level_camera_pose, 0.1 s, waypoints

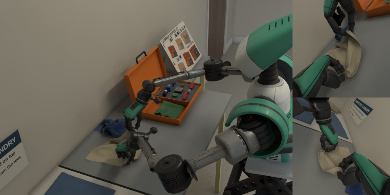R -116 952 1302, 1 100 0, -84 0 -54, 1, tips 16 42 122, 23 57 125, 7 57 124, -10 43 56, -22 41 51. L -144 1023 1163, -1 100 2, 67 2 -74, 1, tips 16 -43 122, 23 -59 125, 6 -58 123, -10 -43 56, -22 -42 51. Base. Camera 1838, -3 51 86, 100 6 0
R471738576501600500416500446001t500500500i500500500m500500500r500500500l500500500 L464756541499600502567502426001t500500500i500500500m500500500r500500500l500500500 B500500500

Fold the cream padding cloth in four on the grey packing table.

R471738575501600499416500446000t501510497i499494498m499494497r500499501l501500501 L464754541499600502567502426000t500491496i499506498m500504498l501501501
